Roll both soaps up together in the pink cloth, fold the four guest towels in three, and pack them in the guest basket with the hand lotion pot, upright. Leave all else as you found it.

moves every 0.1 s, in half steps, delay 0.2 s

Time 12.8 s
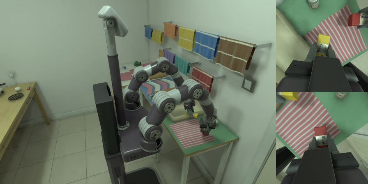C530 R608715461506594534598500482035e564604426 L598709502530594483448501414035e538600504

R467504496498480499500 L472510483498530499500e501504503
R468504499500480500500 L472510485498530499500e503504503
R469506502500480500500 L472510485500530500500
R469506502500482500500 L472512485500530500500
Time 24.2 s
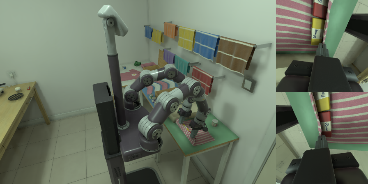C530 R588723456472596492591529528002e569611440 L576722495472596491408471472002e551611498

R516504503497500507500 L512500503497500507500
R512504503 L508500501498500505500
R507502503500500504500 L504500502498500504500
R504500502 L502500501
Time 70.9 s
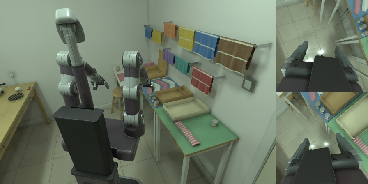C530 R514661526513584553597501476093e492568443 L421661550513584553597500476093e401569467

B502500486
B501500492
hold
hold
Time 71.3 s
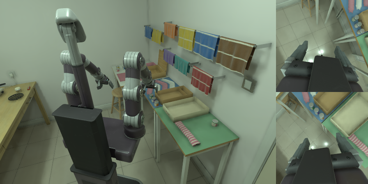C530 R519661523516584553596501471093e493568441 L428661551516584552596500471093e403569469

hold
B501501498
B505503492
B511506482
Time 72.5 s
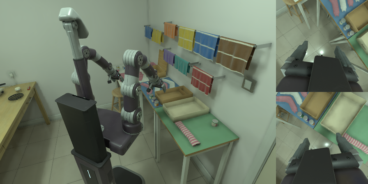C530 R537661524528583548586501449093e493568450 L455660573528584547586500449093e410569496

B550524420
B552524418
B551524418
B551524419
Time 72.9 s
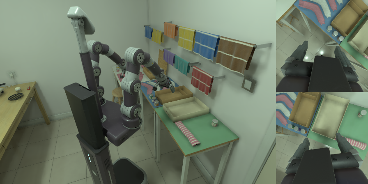C530 R557661522539583539570501428093e496568462 L491660590539584538570500428093e430569530

B549523421
B547522425
B544521430
B541520435
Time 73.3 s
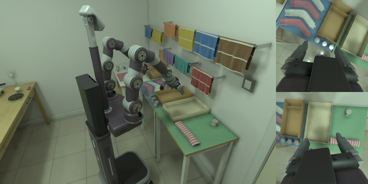C530 R572661516546584530554500416093e499568469 L521661597546584529554500416093e446569548

B536518442
B531516450
B525513459
B519510469
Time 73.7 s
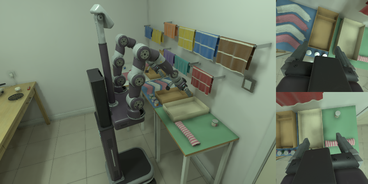C530 R585661508551584521537501407093e504568476 L550661597551584520537500407093e467569563

B513507478
B507504488
hold
hold
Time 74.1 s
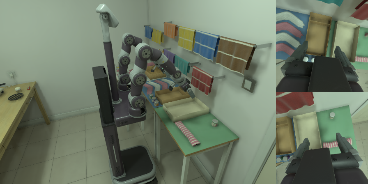C530 R590661503552584516529501404093e507568479 L562661595552584515529500404093e479569569

hold
hold
hold
R500494500 L500494500
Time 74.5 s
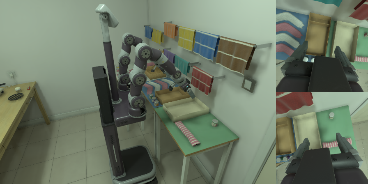C530 R589661503553583516529501404093e507568479 L562660594553584515529500404093e480569570

R498482499e500484500 L498482499e500484500
R496466498e500466500 L496466498e500466500
R496452498e498456499 L496452498e498456499
R497448501e495456498 L498446499e495456498
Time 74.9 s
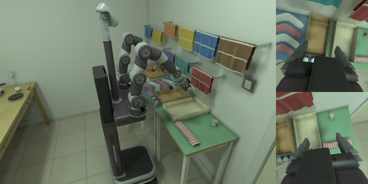C530 R590658503553584516529501404093e507567479 L562658595552584515529500404093e480568570

R498450499e496458498 L498450499e496458498
R498454499e498458499 L497454501e498458499
R498458499e500458500 L497458501e500458500
R498460499e502458501 L498460499e502458501
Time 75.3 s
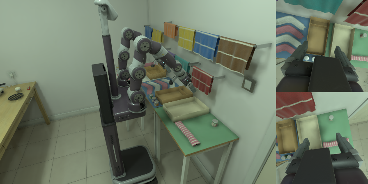C530 R590647503552584516529501404093e506556479 L562646595552584515529500404093e479556570

R498470499e510460502 L498470499e510460502
hold
hold
hold
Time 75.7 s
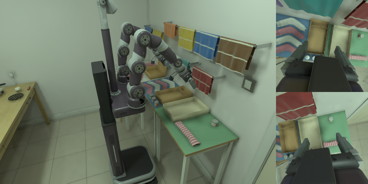C530 R590640503553583516529501404093e507549479 L562640595552584515529500404093e480550570

hold
hold
R496506494497494501500
R496516489496486505497
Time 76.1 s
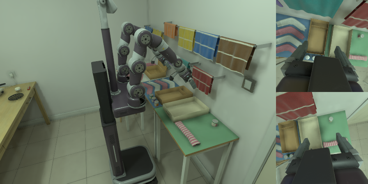C530 R590641503552584516529501404093e507548479 L562641595552584515529500404093e480549570

R496528483495478507500
R494536478492472508500
R493540477490470507500
R493542477492470508496
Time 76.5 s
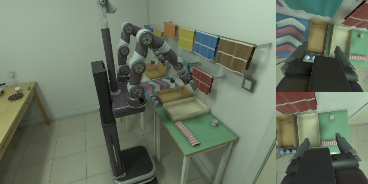C530 R589646500547586520540499408090e510549479 L562640595552584515529500404093e480549570

R493544477492470509500
R493544477490468509497 L498498499
R492544479490468509500
R492546479490470509497
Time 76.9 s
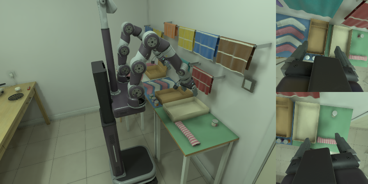C530 R588655496536590524560497420083e518552478 L562640595552584515529500404093e480549570

R492546479492470508500
R492548479492470508500
R492548479490470509500
R491548481490470509496
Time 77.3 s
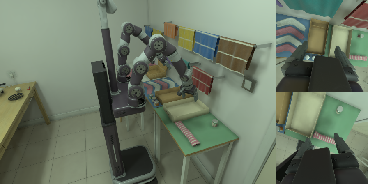C530 R587665491525593526577497436080e527557476 L562640595552584515529500404093e480549570

R493546482490470509500
R493548482490470507497
R491550481491470505500
R493550482490470502500
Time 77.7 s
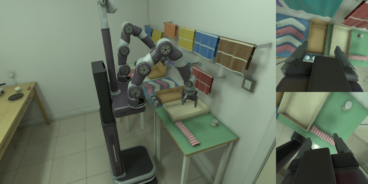C530 R585676487512596523590499456073e536563474 L562640594552584515529500404093e480549570

R495550482487470501500
R494552484487470501496
R494552484487470499500
R495552482487470499500
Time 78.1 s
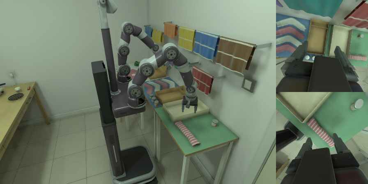C530 R584689483505598517598499480069e546571474 L562640594552584515529500404093e480549570

R495554482487470499500
R494556484489470500497
R496556485489470500500
R496556485487470499500
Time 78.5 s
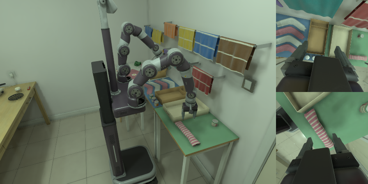C530 R583699480502599511600498500066e551578474 L562640594552584515529500404093e480549570

R495550487489472500500
R496544489489476500500
R497532492492482499500
R498522495495488498497
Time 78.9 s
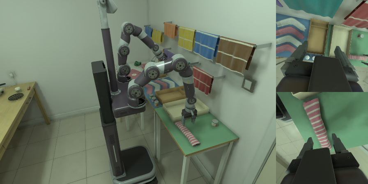C530 R583711477500600503598500522066e558587475 L562640594552584515529500404093e480549570

R496510498
hold
R498498499500500500500
R498498499
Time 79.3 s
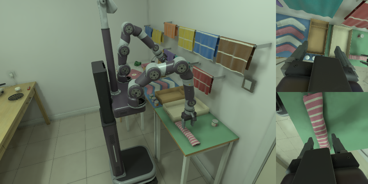C530 R583715476500600500596500529063e560591476 L562640594552584515529500404093e480549570

hold
hold
R498508499
R497522497
R498534495
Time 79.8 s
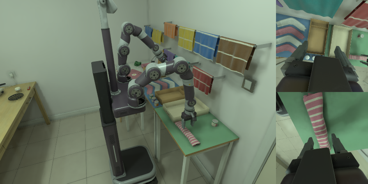C530 R583716476500600500596500530063e561592476 L562640594552584515529500404093e480549570

R498540495
R497538497
R498532499
R498526499
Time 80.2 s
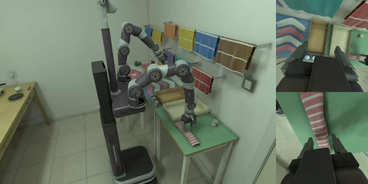C530 R583722475500600500596500529063e563597475 L562640594552584515529500404093e480549570

R498524499
R498518499
R500512500
R497508501
